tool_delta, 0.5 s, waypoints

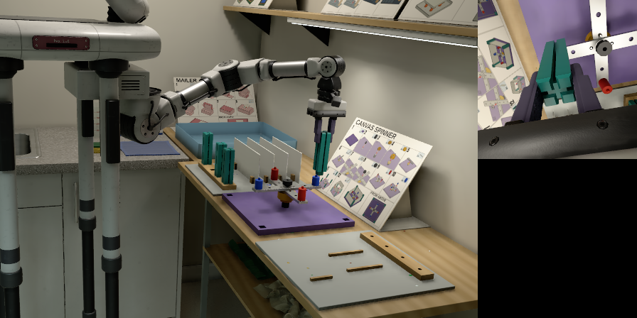R 287 392 1700, -1 100 0, -94 -1 -35, 32. Base. Camera 644, 2 27 96, 100 -6 0

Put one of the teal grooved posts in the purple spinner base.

R595456541501500500468 B500500500
